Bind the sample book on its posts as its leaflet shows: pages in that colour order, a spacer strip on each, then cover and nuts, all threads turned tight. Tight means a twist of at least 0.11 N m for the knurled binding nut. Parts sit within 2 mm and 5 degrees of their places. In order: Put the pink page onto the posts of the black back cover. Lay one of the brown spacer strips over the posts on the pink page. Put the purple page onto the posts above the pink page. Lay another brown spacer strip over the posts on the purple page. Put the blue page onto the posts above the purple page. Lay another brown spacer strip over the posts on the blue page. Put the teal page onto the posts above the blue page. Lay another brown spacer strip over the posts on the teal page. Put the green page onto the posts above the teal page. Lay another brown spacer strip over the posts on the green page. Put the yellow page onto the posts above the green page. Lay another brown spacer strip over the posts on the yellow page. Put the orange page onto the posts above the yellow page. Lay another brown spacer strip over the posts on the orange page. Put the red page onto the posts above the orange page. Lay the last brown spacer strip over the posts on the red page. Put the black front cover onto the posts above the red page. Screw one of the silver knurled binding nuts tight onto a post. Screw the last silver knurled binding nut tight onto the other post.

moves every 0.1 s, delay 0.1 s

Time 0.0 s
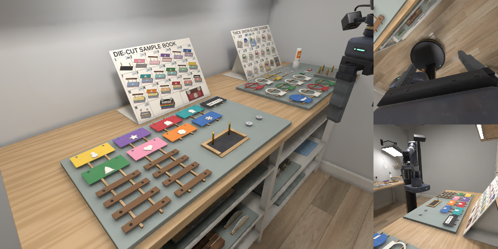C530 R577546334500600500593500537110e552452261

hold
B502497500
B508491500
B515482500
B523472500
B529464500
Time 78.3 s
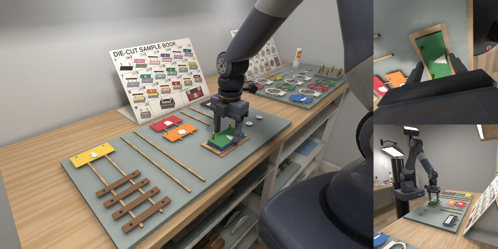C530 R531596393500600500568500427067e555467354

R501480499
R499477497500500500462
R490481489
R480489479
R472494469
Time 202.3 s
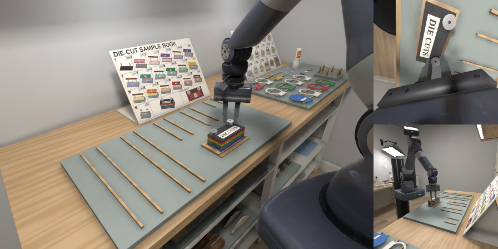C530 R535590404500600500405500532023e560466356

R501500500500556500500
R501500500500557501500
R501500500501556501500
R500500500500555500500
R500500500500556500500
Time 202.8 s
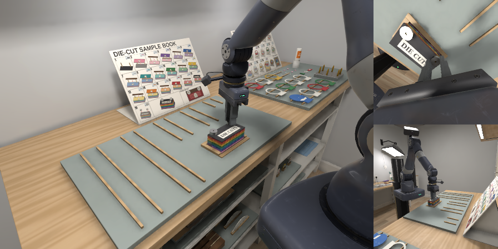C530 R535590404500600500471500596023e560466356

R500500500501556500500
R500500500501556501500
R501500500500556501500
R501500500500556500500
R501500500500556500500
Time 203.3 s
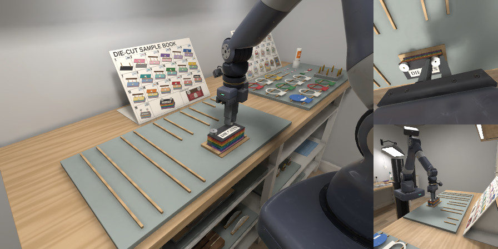C530 R535590404500600500576501565023e560466356

R501500500500556500500
R501500501500556500500
R501500501500556500500
R501500501501556500500
R501500500501557500500
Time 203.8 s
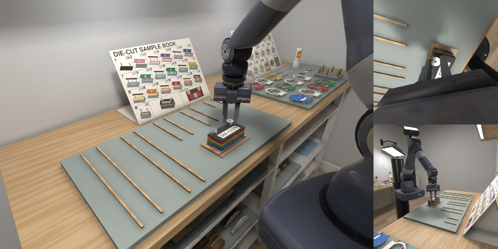C530 R535590404500600499594500466023e560466356

R501500500501556500500
R502500500500556500500
R502500500500556500500
R502500500500557500500
R502500500501556500500
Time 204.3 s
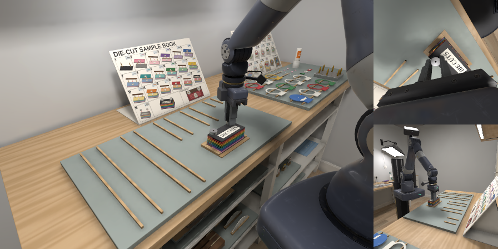C530 R535590404500600500527500404023e560466356

R502500500501556500500
R502500500500556500500
R502500500500552500500
R502500500500532500500
R502500500500512500500
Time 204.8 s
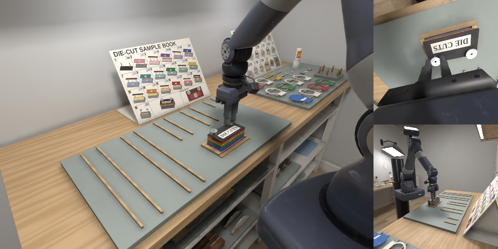C530 R535590404500600500427500432023e560466356

hold
hold
R502500499501500499510
hold
R501500500500499500500
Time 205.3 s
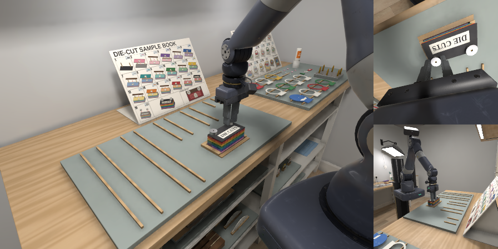C530 R535590404500600500423500436031e560466356

hold
R501499499500496500500
R501499499500477500500
R500499500500455500500
R500500500500446500500
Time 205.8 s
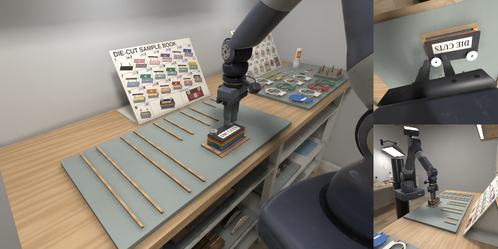C530 R535590404500600500434500425033e560466356

R501500499500444500500
R501500499500444500500
R501499500500445500500
R500499500500444500500
R500499500500444500500
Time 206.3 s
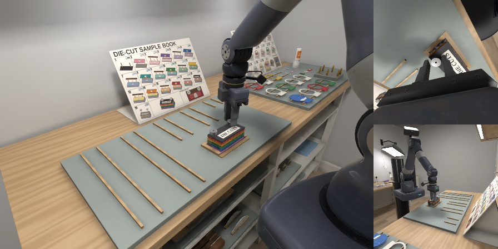C530 R535590404500600500542500409033e560466356

R501500499500444500500
R501500499500444500500
R501499500500444500500
R501499500500444500500
R501499499500444500500
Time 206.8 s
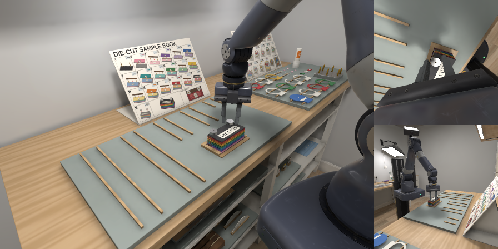C530 R535590404500600500598500481033e560466356

R500500499500444500500
R500500500501444500500
R501499500501443500500
R501499499500444499500
R501500499500445499500
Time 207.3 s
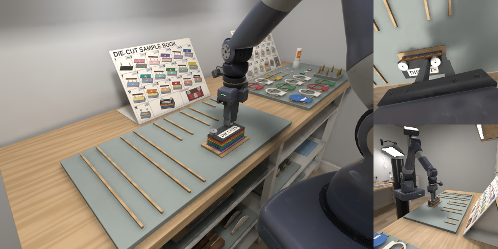C530 R535590404500600500556500583033e560466356

R500500500500445500500
R501499500500444500500
R501499500500443500500
R501499499500444500500
R501500499500445500500
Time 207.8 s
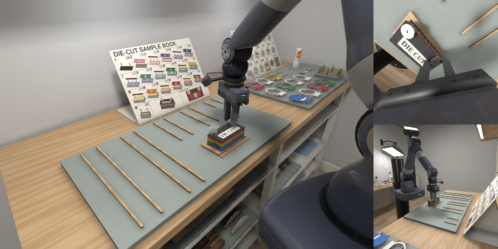C530 R535590404500600500455500589033e560466356

R500500500500445500500
R500499500500444500500
R501499500501448500485
R501499499501467500500
R501500499500488500500
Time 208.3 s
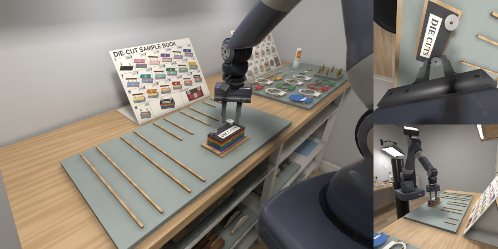C530 R535590404500600500402500519032e560466356

hold
R501500500500504500500
R501500500500524500494
R501500500500545500500
R501500500500554500500
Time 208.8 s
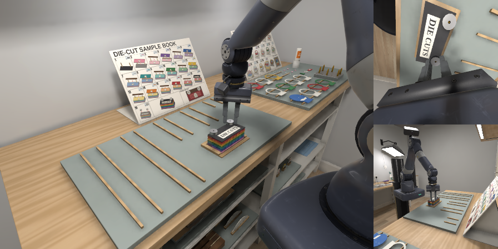C530 R535590404500600500405500532023e560466356

R501500500500555501500
R500500500500556501500
R500500500500556500500
R500500500500556500500
R500500500501557501500
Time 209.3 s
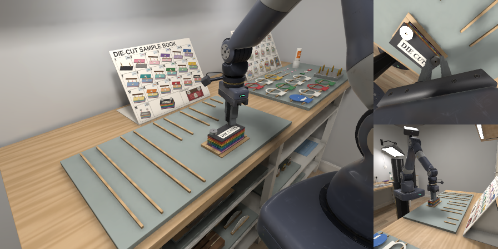C530 R535590404501600499481501598023e560466356

R500500500501556501500
R500500500500556501500
R500500500500556500500
R500500500500555500500
R501500501500556501500
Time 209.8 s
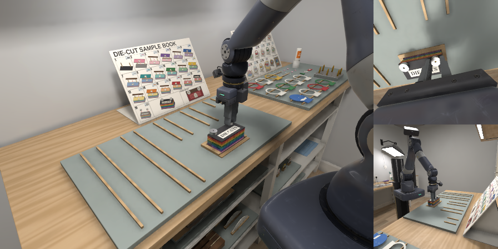C530 R535590404500600500569500573023e559466356

R501500501501556501500
R501500501501556500500
R501500501501556500500
R501500501500555500500
R501500501500556500500
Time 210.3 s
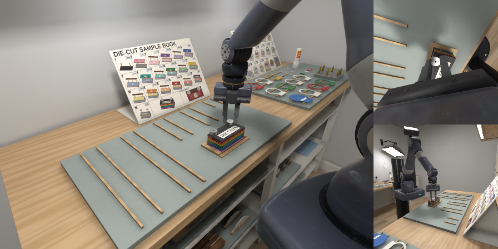C530 R535590404500600500597500476023e560466356

R501500500501557500500
R501500500501556500500
R502500500501556500500
R502500500500556500500
R502500500500556500500
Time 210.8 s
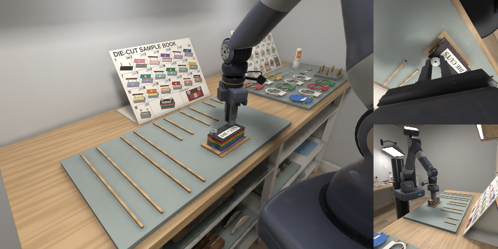C530 R535590404500600500516500401023e559466356

R502500500501556500500
R502500500501556500500
R502500500500552500500
R502500500500533500500
R502500500500512500500
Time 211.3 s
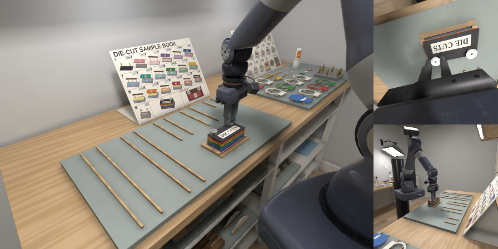C530 R535590404500600500427500432023e560466356

hold
hold
R502500499501500500510
hold
hold
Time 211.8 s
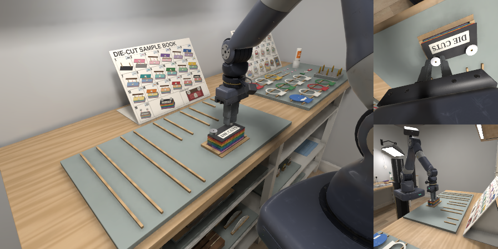C530 R535590404500600500423500436029e560466356

hold
R500499500500487499500
R500499500500464499500
R501500499500449500500
R501500499500445500500
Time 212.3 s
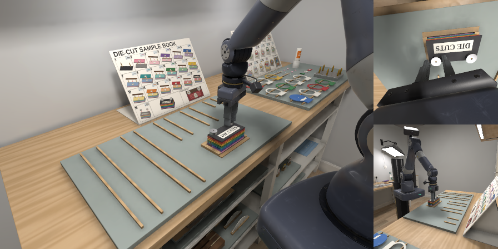C530 R535590404500600500450500413033e559466356

R501499500500444500500
R500499500500444500500
R501500500500445500500
R501500499500445500500
R501499499500444500500
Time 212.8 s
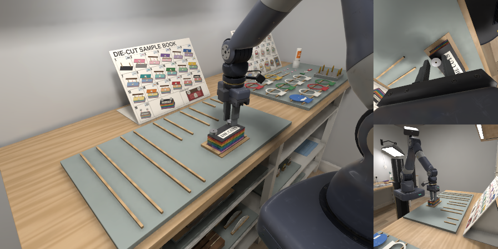C530 R535590404500600500551500414033e560466356

R500499500500444500500
R500499500500444499500
R501500499500444499500
R501500499500444500500
R501500500500444500500
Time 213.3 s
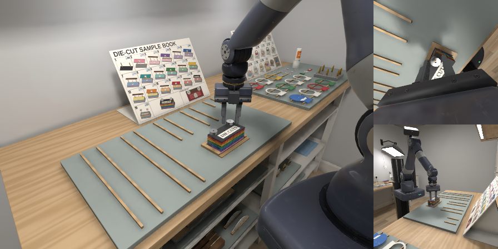C530 R535590404500600500600500502033e559466356

R501499500500444500500
R500499499500445500500
R500499499500445500500
R501500500500444500500
R501500500500444500500
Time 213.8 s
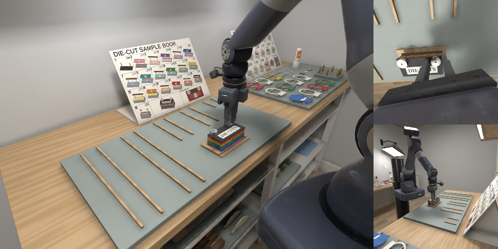C530 R535590404500600500557500582033e560466356

R501499500500445500500
R501499500500444500500
R501499500501444500500
R501500499501444500500
R500500499500444499500
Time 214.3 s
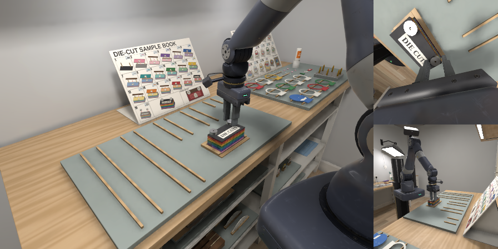C530 R535590405500600500455500590033e560466356

R500499500500443499500
R501499500500445500500
R501499499500457500485
R501500499500479500500
hold
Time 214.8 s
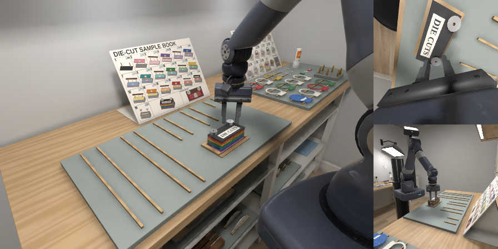C530 R535590404501600500400501509027e559466356

hold
hold
R501500500500500500494
R501500500500513500500
R501500500500536500500
R501500500500551501500
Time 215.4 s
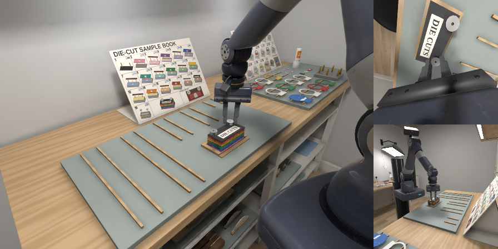C530 R535590404501600500403501523023e559466356

R501500500500555501500
R501500500500555500500
R501500500500556500500
R501500500501556500500
R501500500501557500500
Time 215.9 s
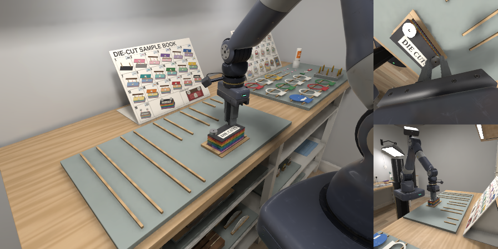C530 R535590404500600499460501592023e559466356

R501500500500556501500
R501500500500556501500
R501500500501556500500
R501500500501556500500
R501500500500555500500
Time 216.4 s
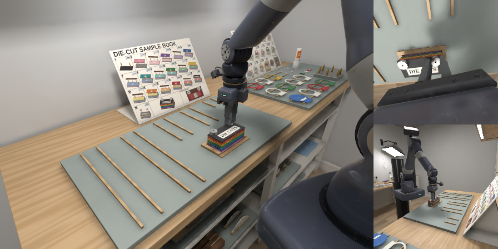C530 R535590404500600500561500579023e560466356

R501500500500556500500
R501500500500556500500
R501500500500556500500
R501500500500555500500
R501500500501556500500
